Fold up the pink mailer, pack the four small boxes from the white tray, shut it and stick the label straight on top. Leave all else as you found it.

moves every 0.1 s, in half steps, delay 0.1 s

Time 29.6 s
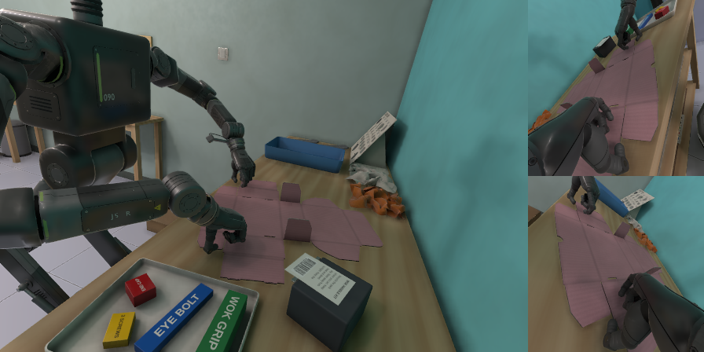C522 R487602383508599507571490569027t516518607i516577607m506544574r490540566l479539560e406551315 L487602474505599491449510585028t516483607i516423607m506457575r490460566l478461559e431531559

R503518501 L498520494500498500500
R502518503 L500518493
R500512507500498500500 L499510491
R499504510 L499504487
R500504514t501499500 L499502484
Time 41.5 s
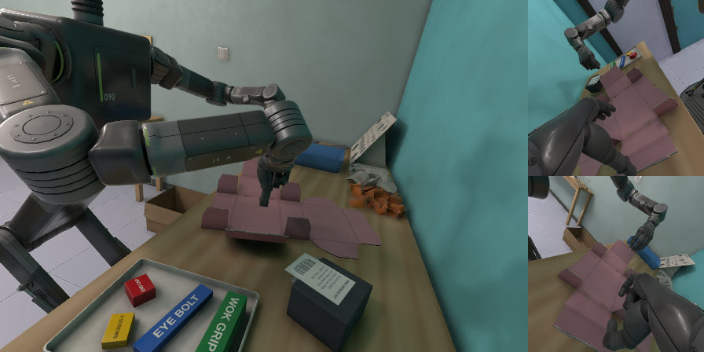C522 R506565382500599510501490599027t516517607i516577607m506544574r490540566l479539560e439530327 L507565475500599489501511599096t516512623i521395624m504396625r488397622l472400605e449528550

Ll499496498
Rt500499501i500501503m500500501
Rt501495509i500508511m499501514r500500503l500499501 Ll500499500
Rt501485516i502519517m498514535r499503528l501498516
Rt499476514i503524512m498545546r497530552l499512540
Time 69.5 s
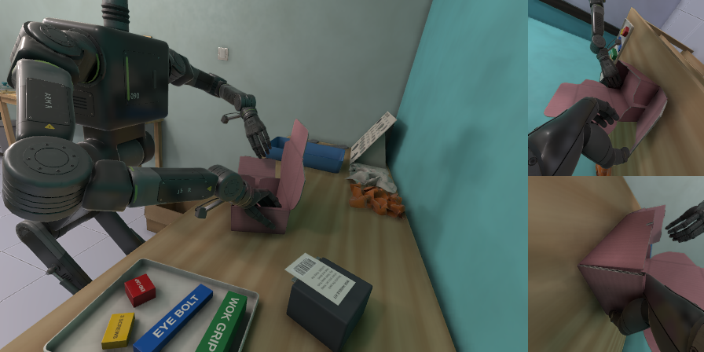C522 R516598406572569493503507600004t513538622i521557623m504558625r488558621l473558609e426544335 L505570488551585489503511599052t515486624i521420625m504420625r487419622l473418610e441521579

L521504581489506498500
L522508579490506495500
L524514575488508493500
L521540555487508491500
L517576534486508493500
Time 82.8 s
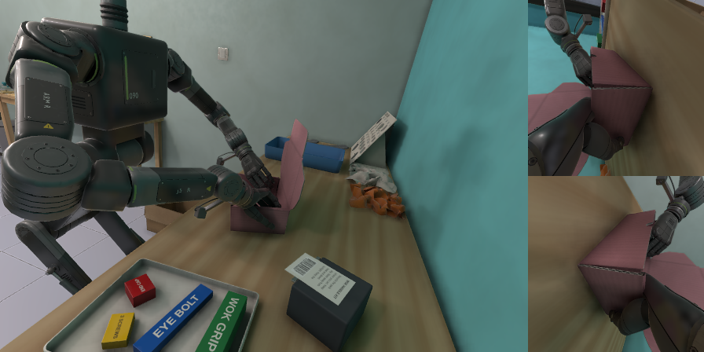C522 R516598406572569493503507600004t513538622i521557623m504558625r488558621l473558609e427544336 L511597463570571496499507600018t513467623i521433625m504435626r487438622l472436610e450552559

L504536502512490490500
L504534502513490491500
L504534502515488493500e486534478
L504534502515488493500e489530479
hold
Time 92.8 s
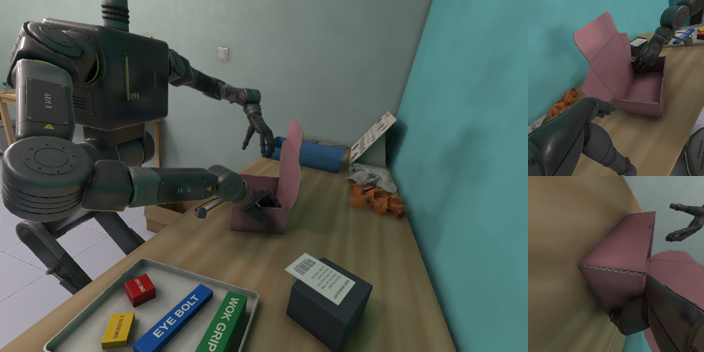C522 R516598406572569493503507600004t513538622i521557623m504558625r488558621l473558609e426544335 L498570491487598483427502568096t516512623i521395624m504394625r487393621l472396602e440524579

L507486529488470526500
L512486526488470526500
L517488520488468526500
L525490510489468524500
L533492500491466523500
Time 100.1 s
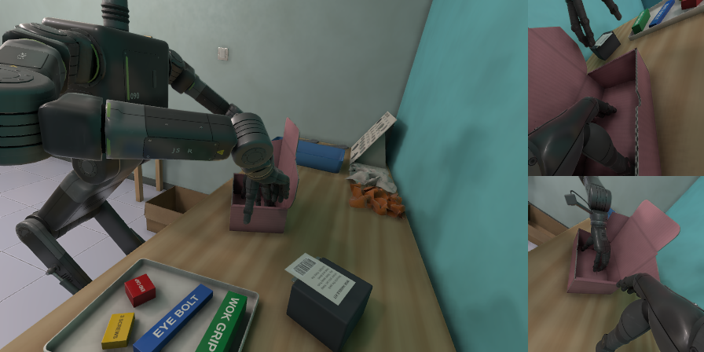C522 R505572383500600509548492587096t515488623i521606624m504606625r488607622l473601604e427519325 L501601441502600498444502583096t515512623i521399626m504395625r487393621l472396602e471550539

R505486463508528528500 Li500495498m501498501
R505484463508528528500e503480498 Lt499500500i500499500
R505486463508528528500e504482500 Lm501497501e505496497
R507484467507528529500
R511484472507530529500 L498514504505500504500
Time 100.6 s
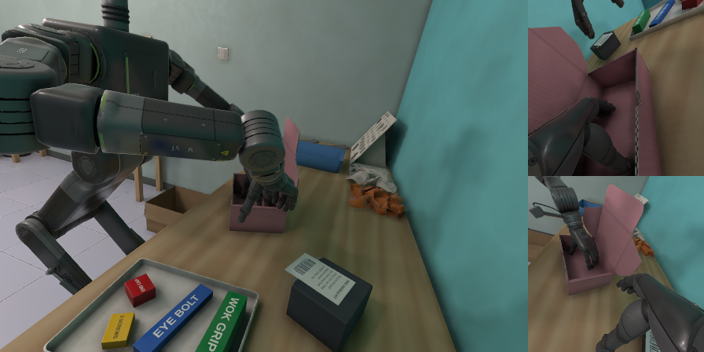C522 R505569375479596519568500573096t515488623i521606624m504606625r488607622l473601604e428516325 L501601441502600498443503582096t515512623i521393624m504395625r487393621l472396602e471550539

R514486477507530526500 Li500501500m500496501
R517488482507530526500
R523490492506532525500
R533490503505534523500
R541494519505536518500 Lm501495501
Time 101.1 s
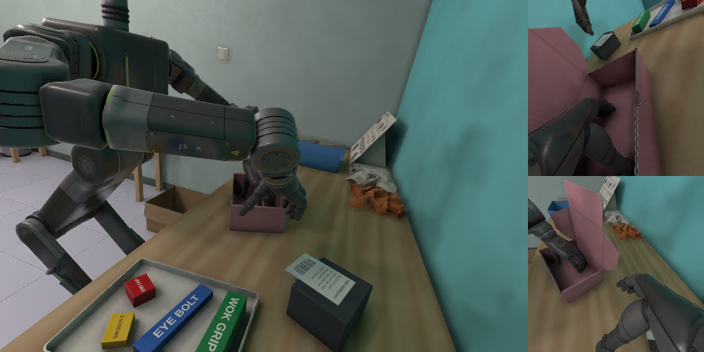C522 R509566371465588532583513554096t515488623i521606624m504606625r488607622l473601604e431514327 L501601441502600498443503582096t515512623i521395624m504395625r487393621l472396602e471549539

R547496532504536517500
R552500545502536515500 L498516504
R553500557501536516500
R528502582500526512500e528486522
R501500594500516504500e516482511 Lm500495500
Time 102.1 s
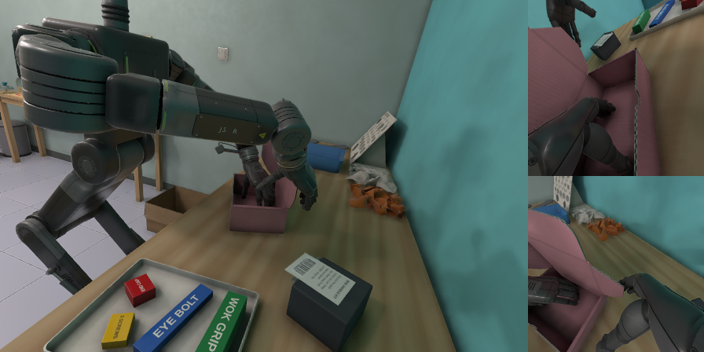C522 R519565392466582546594526524096t515488623i521606624m504606625r488607622l473601604e441511334 L501601441502600498444503582096t515511623i521395624m504393625r487393621l472396602e471549539

hold
hold
Lt501502499
hold
Lt500503499
Lm500496501
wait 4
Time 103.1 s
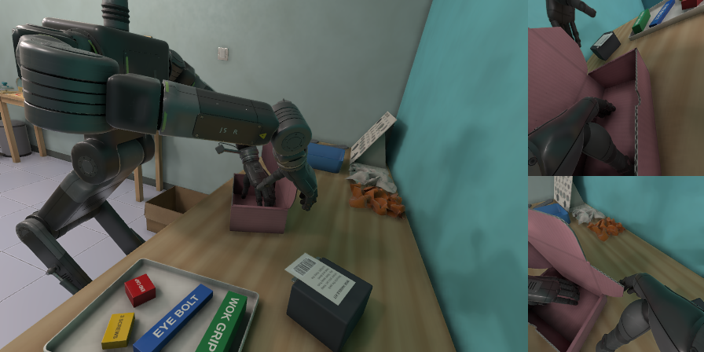C522 R519565392465582546593526525096t515488623i521606624m504606625r488607622l473601604e441511334 L501601441502600498444503583096t515512623i521395624m504394625r487393621l472396602e471549539

Lt499503498
Lt499504498
Lt499505498m499495500
Lt499504498
Lt500503499
Lt500501499m500498501
Lt501497502m500500501
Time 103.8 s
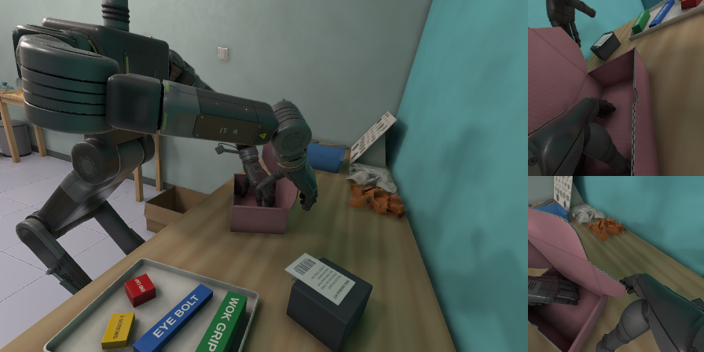C522 R519565392465582546593526525096t515488623i521606624m504606625r488607622l473601604e441511334 L501602441502600498444503583096t514518620i521395624m504390625r487393621l472396602e471549540

Lt501496502m500501501
Lt501495502
Lt501494502m500503501
Lt501493502m500504502
hold
Lt501493502m500505502
Lt501493502m500506502
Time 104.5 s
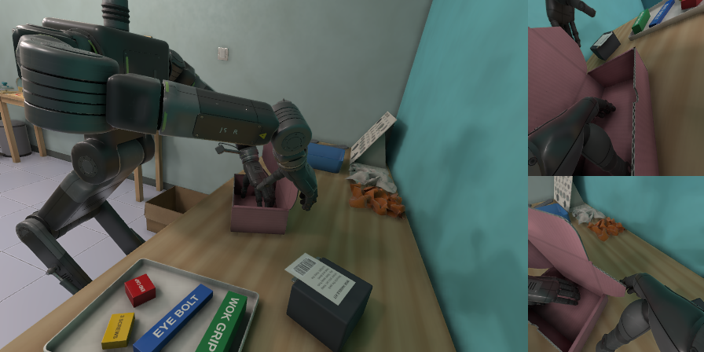C522 R519565392465582546593526525096t515488623i521606624m504606625r488607622l473601604e441511334 L501602441502600498444503583096t515514622i521395624m504390625r487393621l472396602e471549539

Lm500507502
R485500495 Lt501493502
R463500490500498500500 Lm500508502
R444502491 Lt501493502m500508502
R435504499 Lm500509502
R438506514 Lt501493502
R442504528 Lt501492502m500510502
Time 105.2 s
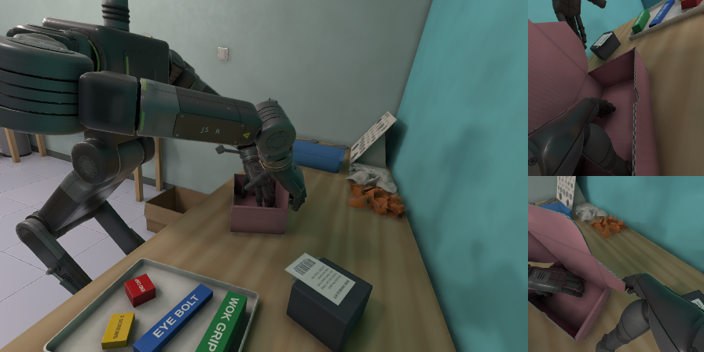C522 R510566391465582545593525525096t515488623i521608623m504607625r488607622l473601604e434511329 L501601441502600498444503583096t515513622i521395624m504391625r487393621l472396602e471549539

R453502545i501496502 Lt501491503m499510503
R463500557i502495502
R480496565i502494502e518488510 Lt502491502
R494494568 Lt502491502m500510502
R508492564i503497501 Lm500511502
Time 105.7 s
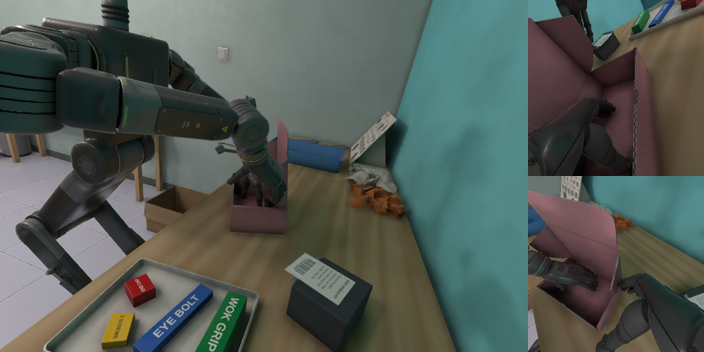C522 R500566400466582545594525525096t515488623i519606624m504607625r488607622l473601604e431510326 L501601441502600498444503583096t515511623i521395624m504392625r487393621l472396602e471549539

R517494556i503502500
R509492525i503505499 Lt501494501
R487488487i502506498 Lt501495501m499512502
R470488453i502505498 Lt501496500
R469492437i501505498 Lt501497500m499512502
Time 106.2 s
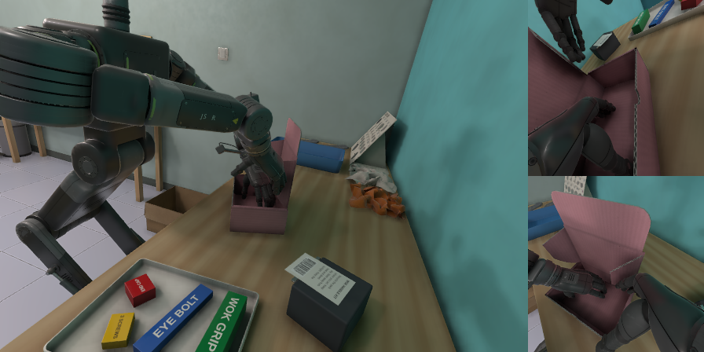C522 R501565408465582545593526525096t515488623i522602625m504607625r488607622l473602604e435509329 L502601441502600498444503583096t516511623i521395624m504392625r487393621l472396602e471549539

R474498433i501506498 Lm499512502
R477502434e453500475 Lt501498500
R482502450i499503499e465496482 Lm500511502
R492500472i499500500
Ri499498501 Lm500507501
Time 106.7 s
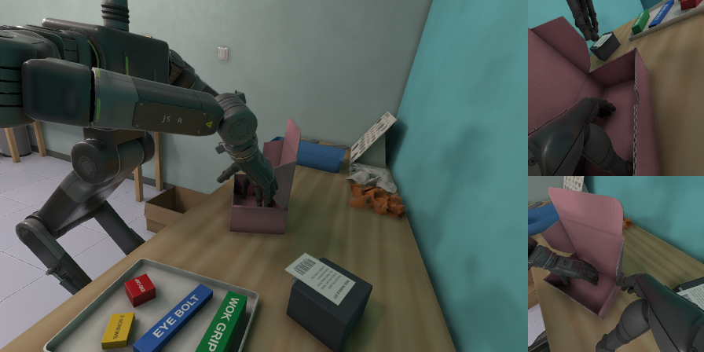C522 R494564393465582545593525525096t515488623i522607624m504607625r488607622l473602604e423508322 L501601441502600498444503583096t516509623i521395624m504398625r487393621l472396602e471549539

Lm499506502
Lm499505502
Lm499504502
Lt500499501m499503502
Lm499502501
hold
Lm500501501
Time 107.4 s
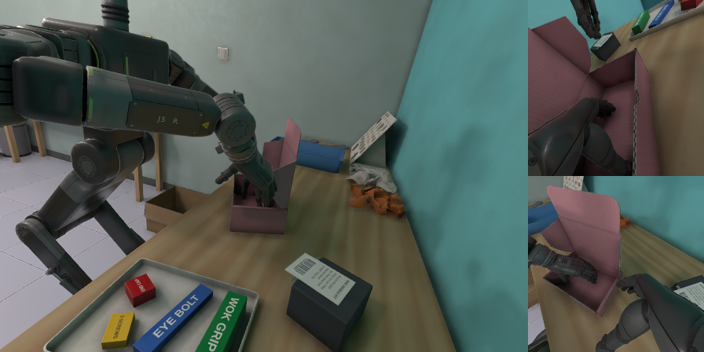C522 R494564392465582545593526525096t515488623i522605624m504607625r488607622l473602604e423508322 L501601441502600498444503583096t515509623i521395624m504397626r487393621l472396602e471549539

Lm500500501
Lm500499501
Lt500499500
Lm499498501
Lm499498501
Lm499497501
hold
Lm499496500
hold
Lm499495500
hold
Lt501501500m500495500
Lm500494500
hold
Lm499493500
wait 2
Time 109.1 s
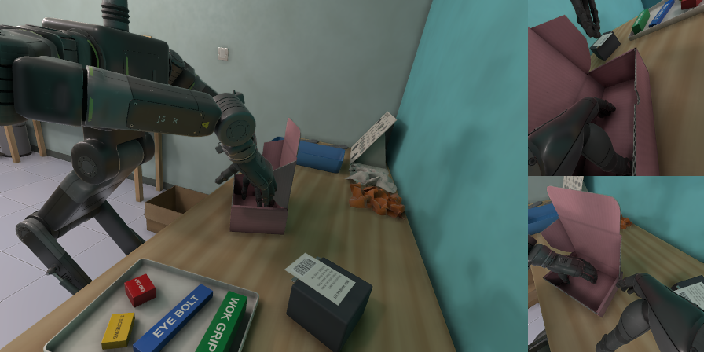C522 R494564392465582545593526525096t515488623i522605624m504607625r488607622l473602604e423508322 L501601441502600498444502583096t516508624i521395624m504393625r487393621l472396602e471549539

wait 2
Lm499500500
Lm500501500
Lm500502500
Lm500503501
hold
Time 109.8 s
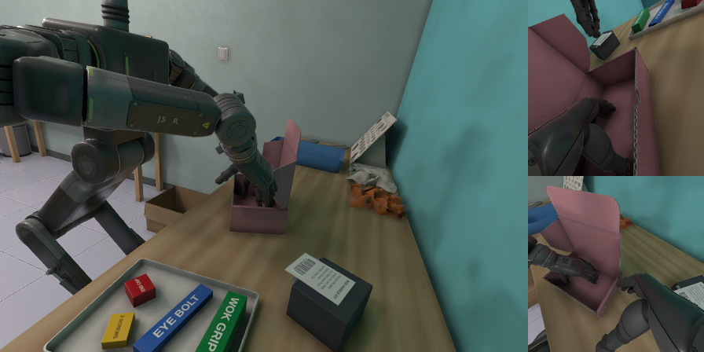C522 R494564392465582545593526525096t515488623i522605624m504607625r488607622l473602604e423508322 L501601441501600499444501583096t516509623i521395624m504390624r487393621l472396602e472549539

Lt500499500m500504502
Lm500505502
hold
Lm500506502
Lm500507502
hold
Lm500508502
Lm501509502
hold
Lt499499500m501510502
hold
Lm500511502
Lt499498500
Lt499498500m500512502
hold
Lm501513502
hold
Lm501514502
hold
Lt498498500
hold
Lm500510502
hold
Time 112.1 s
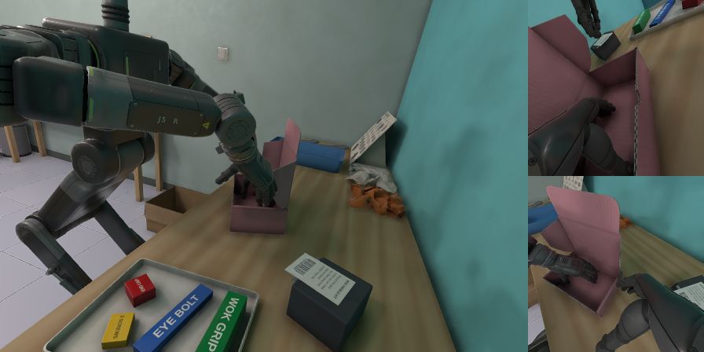C522 R494564392465582545593526525096t515488623i522605624m504607625r488607622l473602604e423508322 L502601441502600498443503582096t516509622i521395624m504398625r487393621l472396602e471549539

Lm500507502
Lm501506502
Lm501505502
Lm501504502
hold
Lm501503502
Lm501502502
hold
Lm501501502
Lm501500501
R494500487t500509501i499493501m500495500r500495500l500495502 L496502505505502504500t499487503i500509501m500504500r500505500l501503502
R478500455497496495500t500514501i499487501m500490500r500490500l500491504 L493464504506508506500t499483502i500515501m500509499r500511500l501507504
R461506428492492491500t500515501i500486501m500488500r500488500l500489505 L492422503505516504500t499483502i500515501r500513500l501508504
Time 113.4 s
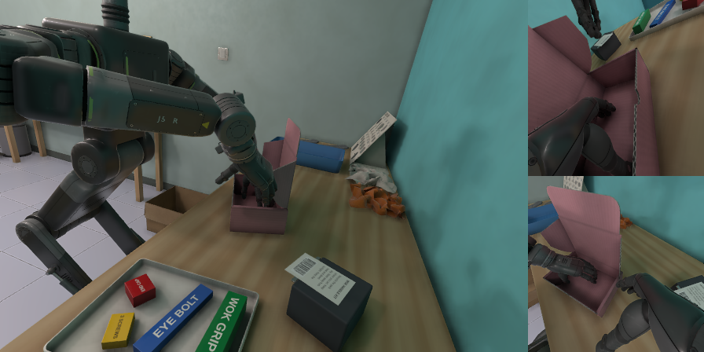C522 R494564392465582545593526526096t515490624i521603625m504605625r488605622l473600604e422508322 L501601441502600498444503583096t515507623i521397624m504396626r487394621l472396602e471549539

R443516422488484484500t500513500i500489500m500488500r500488500l499494502 L490388504501524502500t500490500i500513500m500510499r500513500
R431526430484478479500t500506500i500490500m500488500r500488500l499495501 L480392517500528500500t500493500i500513500m500512500r500513500l500506503
R426532436483474477500t500506500i500497500m500490500r500495500 L469416544500534500500t500494499i500513500m500512500r500513500l500508503
R428534439482474476500i500497500m500495500r500495500 L458446567500536500500t500493499i500512500m500512500r500512500l500513503
R431534440482474479500i500499500m500501500r500497500 L451472586502538499500t500491500i500510500m500512500r500512500l500515501
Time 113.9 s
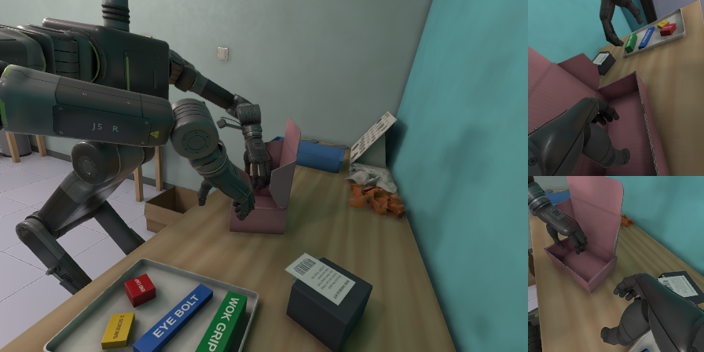C522 R481569374471590533592516536063t515508624i521585626m504586625r488587622l473586610e404509316 L498581444501600500460501592055t515487625i521421625m504415625r487416621l473407608e475538544

R430534438482474479500t500509500i500495500m500499500 L450488596502534496500t500491500i500505500m500512500r500511500l500512500
R429536436482474479500t501500500i500501500m500499500r500498500 L461498606504528491500t500499500i500501500m500501500r500505500l500510500
R429536436482476476500t500499500i500500499m500498500 L475502609502518485500t501487497i500509498m500503499r500503500
R428536435482474476500i500501500 L487504613503512479500t500499500i500501500m500503500l500502500
R428536435483474477500 L492506614504508476500i500499500m500502500l500501500
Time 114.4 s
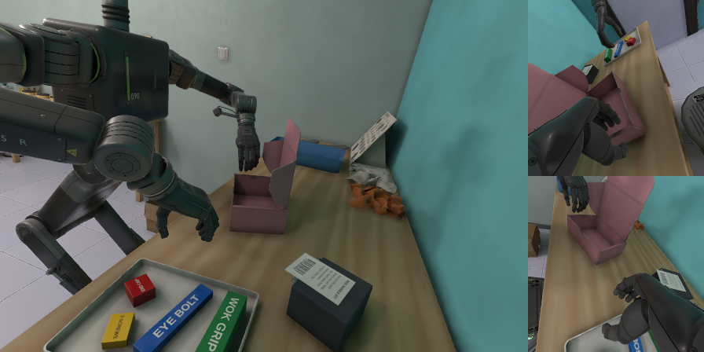C522 R465578358485598514585506553057t515512624i521584625m504584625r488584622l473586610e383509314 L488577467507600501485500599034t515477624i521431625m504426625r487429621l473427610e462527565

R429538434482474479500 L496508616504508473500t501493499i500503500m500503500
R440534443483478480500 L497508614504508473500t500502501i500499501m500501501
R464520466 L497508611504506473500t500496500i500501500m500502500
R489506486 L499506595502506477500t500504501i500497500
L500504559503504486500i500498500
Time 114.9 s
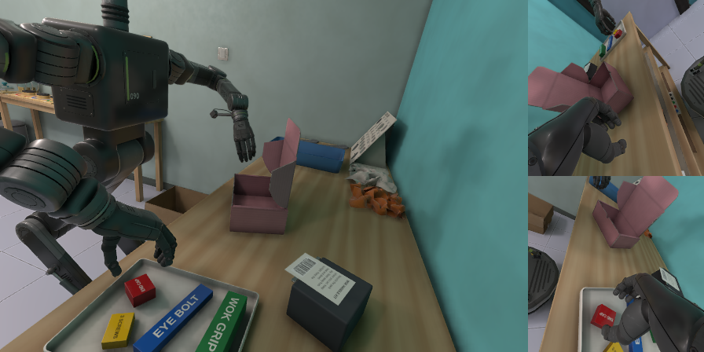C522 R451586344500600500574500567057t515511624i521583626m504584625r488584622l473586610e366504317 L487579494528596502491500600027t515474624i521433625m504430626r487430621l473428609e438511582

hold
hold
R503500501
L503500501
hold
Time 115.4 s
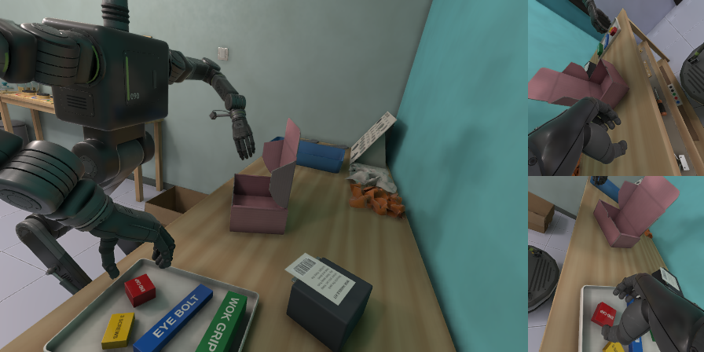C522 R451586344500600500574500567057t515511624i521583626m504584625r488584622l473586610e366504317 L487579501534594503493500600029t515475624i521431625m504431625r487430621l473428609e432506584

R501508502500498500500
R503528501500494500500
R503546501500492500500
R504546500500494500500
R503540501
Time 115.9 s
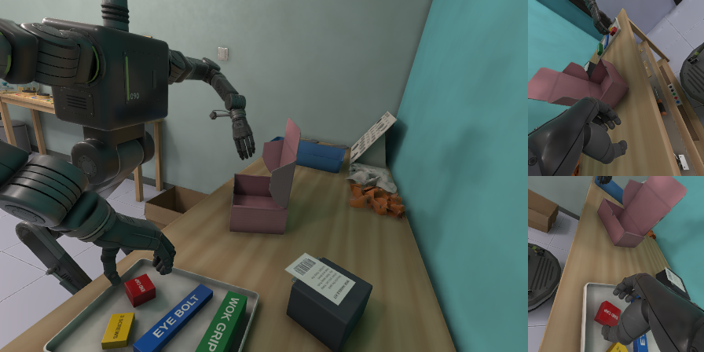C522 R451592344500600500572500570057t515511624i521583626m504584625r488584622l473586610e369505316 L488579501534594503493499600029t515475624i521431625m504431625r487430621l473428609e432506584

R503536501
R500530500
hold
hold
hold
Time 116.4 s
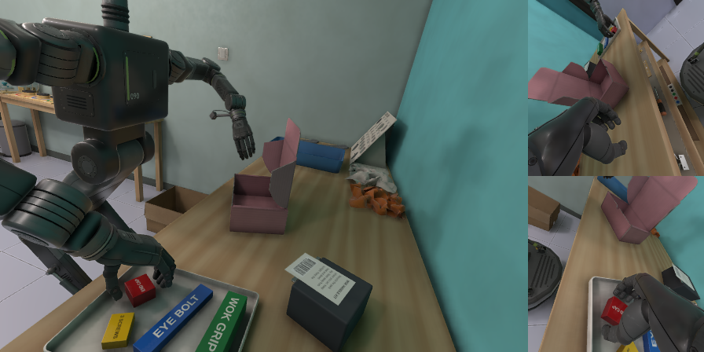C522 R451599344500600500571500570057t515511624i521583626m504584625r488584622l473586610e373507315 L488579501534594503493499600029t515475624i521431625m504431625r487430621l473428609e432506584

hold
R503500501
Rt500504500i500496500m500495500r500496500l500497500
Rt500505500r500495500l500496500
Ri500496500m500495500r500495500
Rt500504500i500495500m500495500r500495500l500497500
Rt500504500i500495500m500495500r500495500l500497500
Rt500504500i500494500m500495500r500495500l500497500
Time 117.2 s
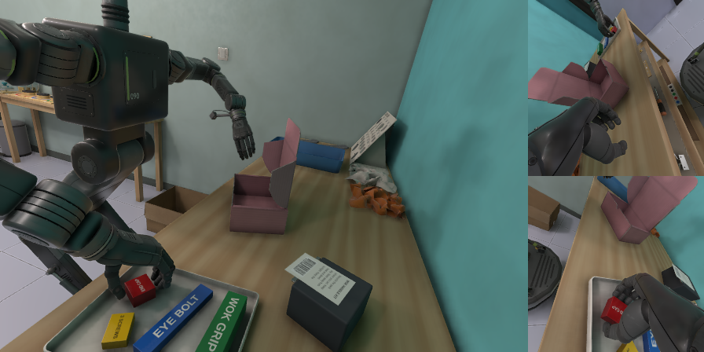C522 R451599344500600500571500570047t515516624i521578626m504578626r488578622l473581610e373508315 L488579501534594503493499600029t515475624i521431625m504431625r487430621l473428609e432506584

Rt500504500i500494500m500495500r500495500l500497500
Rt500504500i500494500m500495500r500495500l500497500
Rt500499500i500493500m500495500r500495500l500497500
Rt500502499i500498499m500499499r500494500l500495500
Rt500507499i500497499l500491500
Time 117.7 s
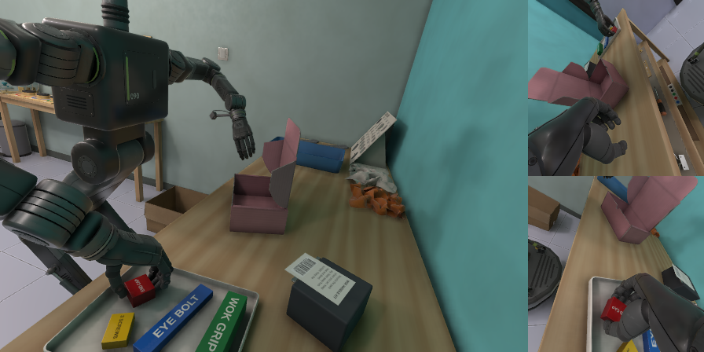C522 R451599344500600500571500570037t515518625i521570626m504571626r488570622l473576610e373508315 L488579501534594503493499600029t515475624i521431625m504431625r487430621l473428609e432506584

Rt501514498i500497499m500499499r500499500
Rt500514498i500495499r500498499
Ri500494499m500497500l500498500
Ri500493499
hold
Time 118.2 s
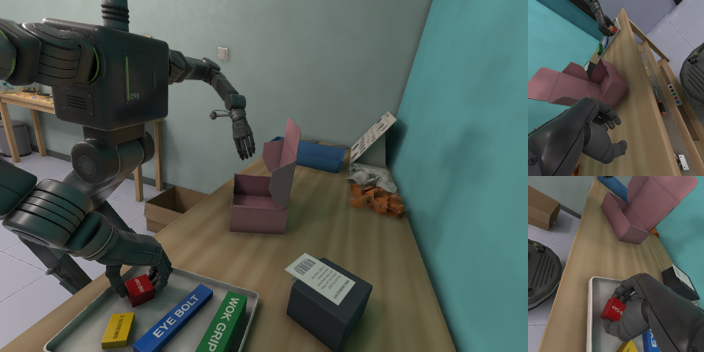C522 R451599344500600500571500570035t516520624i521570626m504570625r488569622l473567610e373508315 L488579501534594503493499600029t515475624i521431625m504431625r487430621l473428609e432506584

hold
hold
R502488499
R502462499
R505432504500502500500
R513408513500506500500
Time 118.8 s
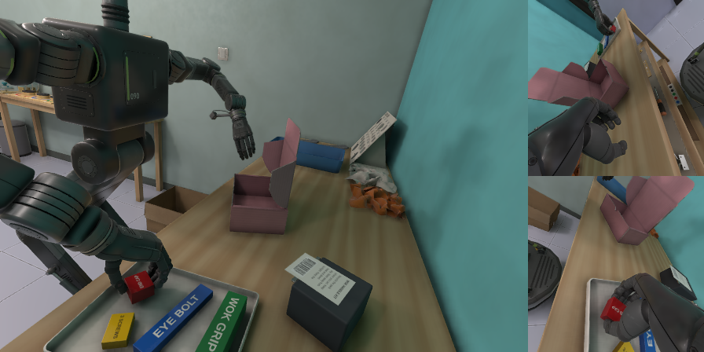C522 R451595344500600500571500570035t516520624i521570626m504570625r488569622l473567610e372507315 L488579501534594503493499600029t515475624i521431625m504431625r487430621l473428609e432506584

R530406528500514500500
R556428550500526500500
R576460570501534502500
R589480581501540502500
R592486584503542501500e600526489
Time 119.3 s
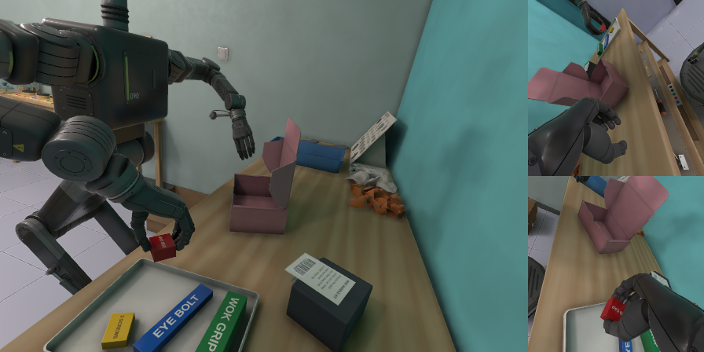C522 R462579354500600499583501556035t516520624i521570626m504570625r488569622l473567610e372506315 L487579501534594503493499600029t515475624i521431625m504431625r487430621l473428609e432506584

R589488581502544499500e608520495
R588488582500544500500e623516502 L500498500
R588488582500542500500t498512498m500497499e630526514
R583488585499540498500e632528525
R575490595501536497500e632530536
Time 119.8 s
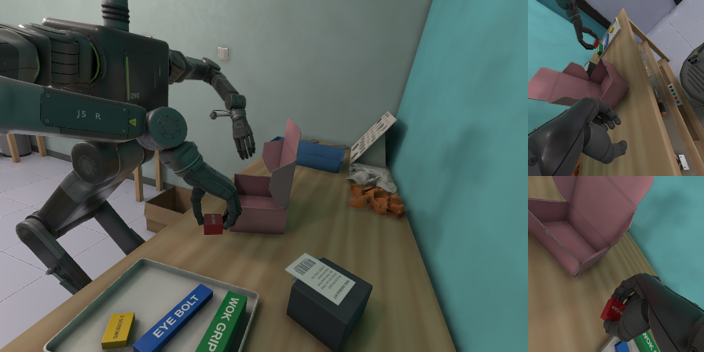C522 R483576374499600500597501526035t515520624i521570626m504570625r488569622l473567610e399511315 L488579501534594503493499600029t515475624i521431625m504431625r487430621l473428609e432506584

R555492605500528500500e630526548
R533494614500518500500e617526553
R514496619500510500500e607526560
R501498620e599526565
R497500618e593524571
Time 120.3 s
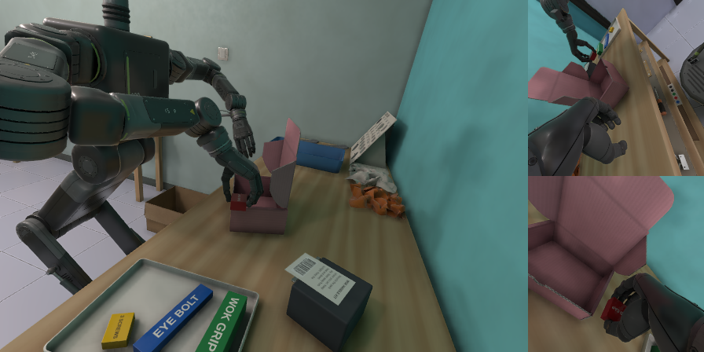C522 R493575400500600500600500508034t515520624i521570626m504570625r487569622l473567610e429518326 L488579502534594503493499600029t515475624i521431625m504431625r487430621l473428609e432506584

R498502620e592524584
R506500617e587520592
R518504617e581520598
R527508616e574518605
R531508615e564516608
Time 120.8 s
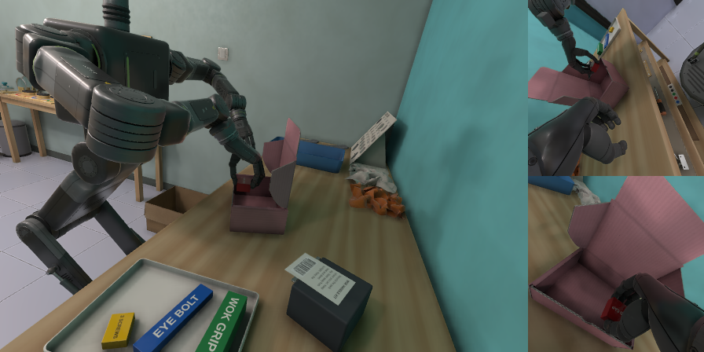C522 R494576429500600500600500508034t515520624i521570626m504570625r487569622l473567610e450523346 L488579502534594503493500600029t515475624i521431625m504431625r487430621l473428609e432506584

R533508614e557514611
R532508613e547514610
R525508595e534510597
R515502557
R505500518
